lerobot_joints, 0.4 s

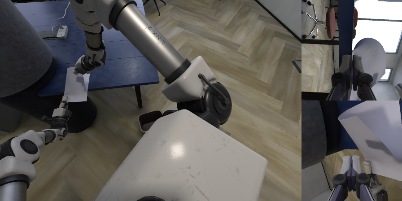R joints 123 1 102 141 -35 -75, 700 -179 890, 71 36 -61, -54 -27 -79, 0. L joints 78 -13 52 143 -66 103, 736 -39 750, 70 -72 -2, 2 -1 100, 2. Torso joints 620. Camera 95 -53 1414, 29 -38 -88, -80 -60 0
{"right_j1.pos": 122.5, "right_j2.pos": 1.3, "right_j3.pos": 102.2, "right_j4.pos": 141.3, "right_j5.pos": -35.3, "right_j6.pos": -74.8, "right_grip.pos": 0, "left_j1.pos": 77.8, "left_j2.pos": -12.7, "left_j3.pos": 51.7, "left_j4.pos": 142.8, "left_j5.pos": -65.9, "left_j6.pos": 103.5, "left_grip.pos": 2, "t1.pos": 619.5}

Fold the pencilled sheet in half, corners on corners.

{"right_j1.pos": 117.5, "right_j2.pos": -8.5, "right_j3.pos": 88.4, "right_j4.pos": 142.8, "right_j5.pos": -28.1, "right_j6.pos": -64.1, "right_grip.pos": 0, "left_j1.pos": 77.9, "left_j2.pos": -12.7, "left_j3.pos": 51.9, "left_j4.pos": 142.9, "left_j5.pos": -65.9, "left_j6.pos": 103.4, "left_grip.pos": 4, "t1.pos": 619.5}
